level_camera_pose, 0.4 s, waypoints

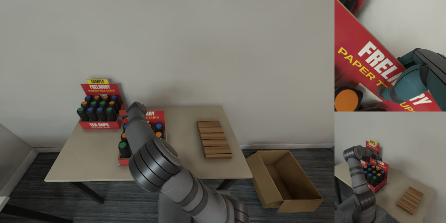R -143 571 525, -1 99 13, 2 -13 99, 18, tips 13 24 104, 18 54 105, 3 54 105. Base. Camera 1541, 0 71 70, 100 0 0
R464643381499599513502487599018t500500500i500500500m500500500 B500500500

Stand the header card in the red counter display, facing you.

R467626380499599513497487599027t500493500i500507500m500507500
